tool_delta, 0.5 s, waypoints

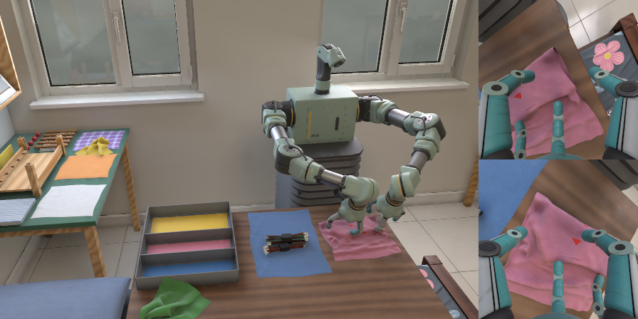R 377 917 1211, -6 90 43, 99 0 13, 81, tips 0 -61 147, 43 25 147, -31 18 147. L 511 918 1235, -6 90 43, 99 0 13, 80, tips 0 61 147, 43 -25 147, -30 -17 147. Base. Camera 973, -1 47 88, 100 2 0

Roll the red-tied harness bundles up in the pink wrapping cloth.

R471489470500483500464t500523500i480489500m510494500 L470495469500483500465t500477500i480511500m510505500 B500500500
